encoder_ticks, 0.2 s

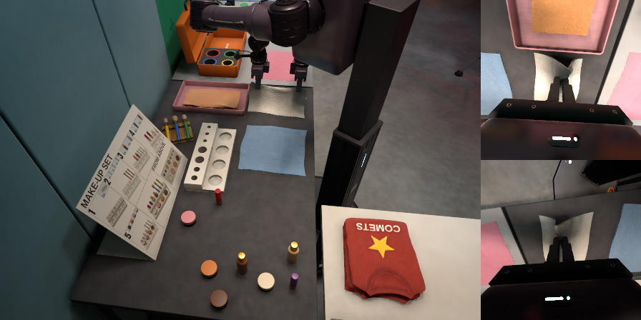R joints 72 31 -118 128 -69 -35 152, 219 -106 94, 0 0 -100, -54 84 0, 5. L joints 81 8 -114 95 -65 -11 29, 366 -11 92, 0 0 -100, 54 -84 0, 5. Torso joints 831. Base. Camera -415 932 963, 47 -48 -74, -74 -67 -3
2868,2400,704,3508,1269,1646,3775,5,2967,2140,751,3130,1303,1918,2382,5,831,0,0,2048

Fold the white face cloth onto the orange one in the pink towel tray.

2902,2396,729,3550,1221,1683,3831,7,2994,2151,777,3162,1270,1937,2402,5,832,0,0,2048
